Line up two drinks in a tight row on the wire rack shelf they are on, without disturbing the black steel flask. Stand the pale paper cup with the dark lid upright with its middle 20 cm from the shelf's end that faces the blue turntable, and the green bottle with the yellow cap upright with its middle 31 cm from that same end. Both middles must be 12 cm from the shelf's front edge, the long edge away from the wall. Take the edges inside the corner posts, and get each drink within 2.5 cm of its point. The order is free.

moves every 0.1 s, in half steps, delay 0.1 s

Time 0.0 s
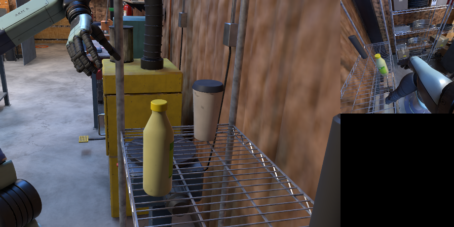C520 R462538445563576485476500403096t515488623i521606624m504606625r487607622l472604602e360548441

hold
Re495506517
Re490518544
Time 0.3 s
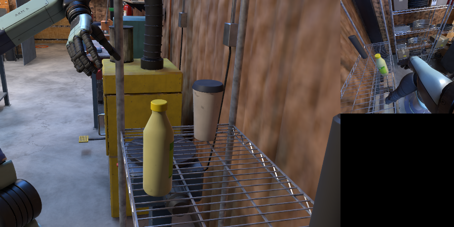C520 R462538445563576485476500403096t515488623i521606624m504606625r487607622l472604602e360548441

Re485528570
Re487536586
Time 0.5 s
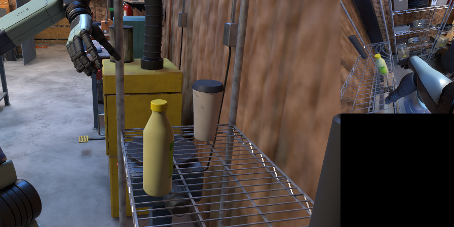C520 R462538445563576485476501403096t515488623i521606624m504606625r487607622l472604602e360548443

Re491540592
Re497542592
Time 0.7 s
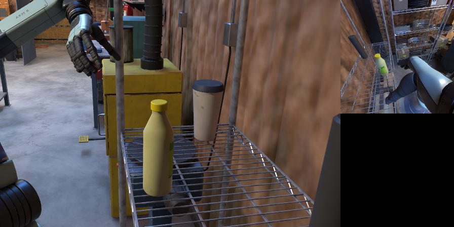C520 R462538445563576485476500403096t515488623i521606624m504606625r487607622l472604602e359551450

Re504544593
Re511546592
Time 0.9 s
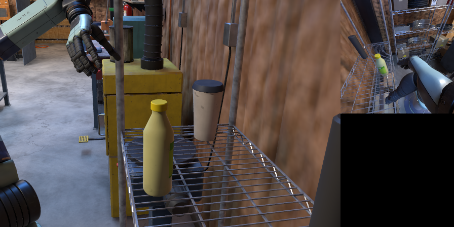C520 R462538445563576485476501403096t515488623i521606624m504606625r487607622l472604602e358554457

Re517548592
Re525548589
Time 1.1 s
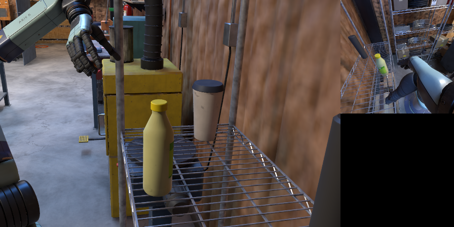C520 R462538445563576485476501403096t515488623i521606624m504606625r487607622l472604602e359558464

Re532548588
Re538548584
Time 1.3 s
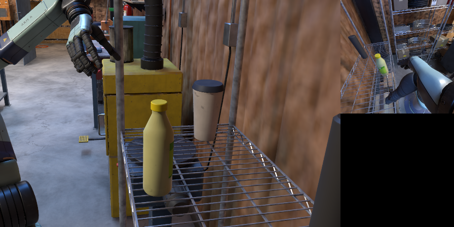C520 R462538445563576485476501403096t515488623i521606624m504606625r487607622l472604602e360561472

R502502501500498500500e540548578
R513512501501492498500e523538553
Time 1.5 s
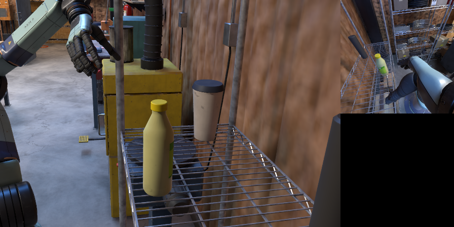C520 R462538445563576485476501403096t515488623i521606624m504606625r487607622l472604602e363565478

R524526499502486494500
R538538497502476490500
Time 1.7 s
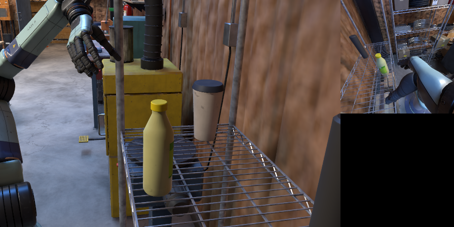C520 R463539445564576486478501402096t515488623i521606624m504606625r487607622l472604602e366569484

R547546496503468488500
R555550498504462485500
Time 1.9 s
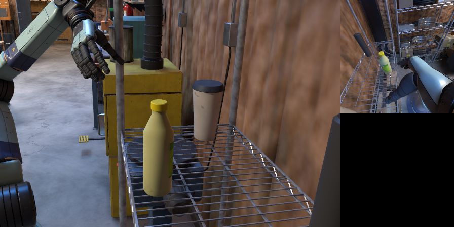C520 R466542445567574491484502401096t515488623i521606624m504606625r487607622l472604602e365570485

R558552501504458485500
R562552503505456483500
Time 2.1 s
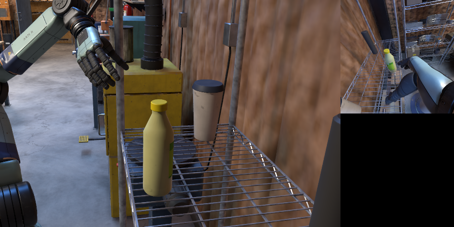C520 R471546445570571499495504400096t515488623i521606624m504606625r487607622l472604602e361571483

R561548504505454483500
R563544505505454483500
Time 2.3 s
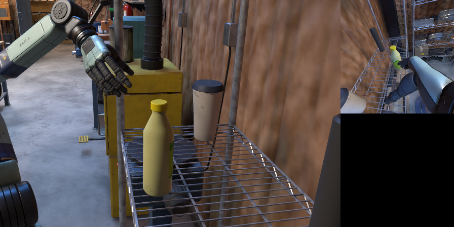C520 R475549445572569506504505400096t515488623i521606624m504606625r487607622l472604602e357570480

R562540507505454483500
R563538510505456483500
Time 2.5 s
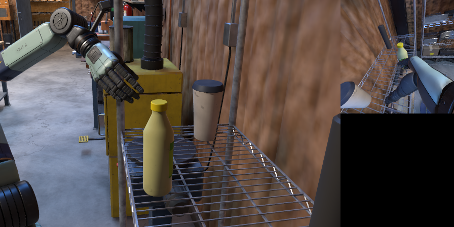C520 R481553446574565519520506402096t515488623i521606624m504606625r487607622l472604602e354569476

R564536512505456483500
R566534513505454483500
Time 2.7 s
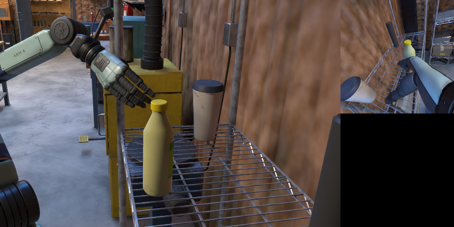C520 R486556447574561529532506405096t515488623i521606624m504606625r487607622l472604602e352567471

R568532514505454483500
R571530517506454481500
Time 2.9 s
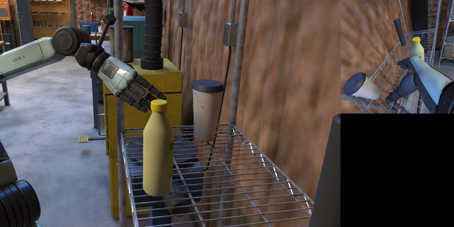C520 R491558449572557539544505410096t515488623i521606624m504606625r487607622l472604602e351564465

R572530520505456483500
R572526520505458483500
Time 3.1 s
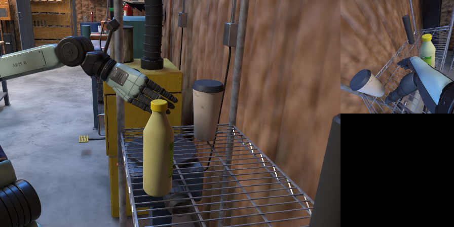C520 R496561450569553548555504416096t515488623i521606624m504606625r487607622l472604602e351559458

R571526522504462485500
R566524519504468486500
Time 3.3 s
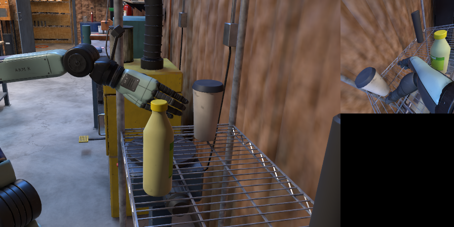C520 R502562452566550557564503423096t515488623i521606624m504606625r487607622l472604602e353554449

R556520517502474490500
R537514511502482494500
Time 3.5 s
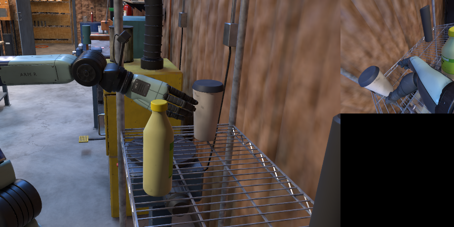C520 R507564454562547563571501430096t515488623i521606624m504606625r487607622l472604602e358549440

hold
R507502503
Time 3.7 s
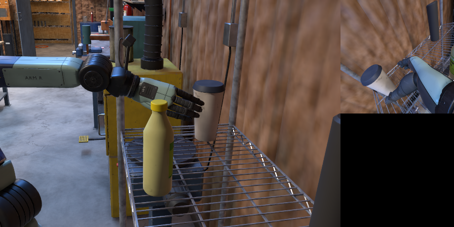C520 R510565455559546566574500433096t515488623i521606624m504606625r487607622l472604602e362546435

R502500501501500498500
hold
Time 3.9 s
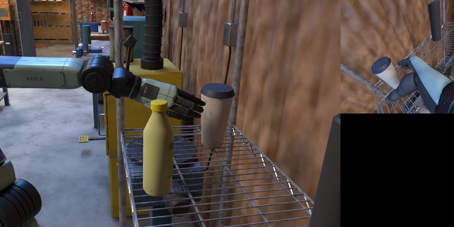C520 R510565455559545567575500434096t515488623i521606624m504606625r487607622l472604602e363545433

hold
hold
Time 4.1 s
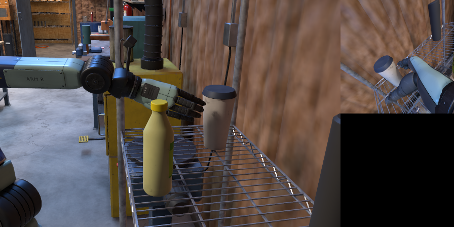C520 R510565455559545567575500434096t515488623i521606624m504606625r487607622l472604602e363545433

R517506490500506500500
R538512482500512500500
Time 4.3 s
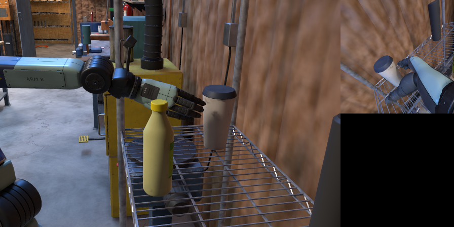C520 R510565455559545567575500434096t515488623i521606624m504606625r487607622l472604602e363545433

R561524478500520500500
R575530487500524500500
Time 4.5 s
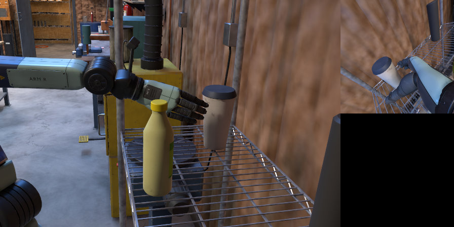C520 R514567454562545565573500431096t515488623i521606624m504606625r487607622l472604602e364544434

R581536509500520500500
R579540529
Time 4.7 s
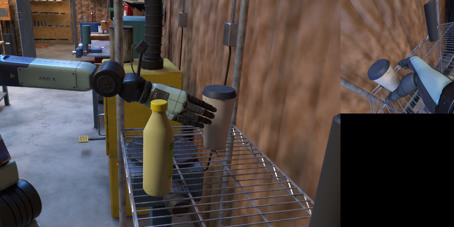C520 R520569452566545561568500427096t515488623i521606624m504606625r487607622l472604602e369543438

R570536545500506500500
R560532548
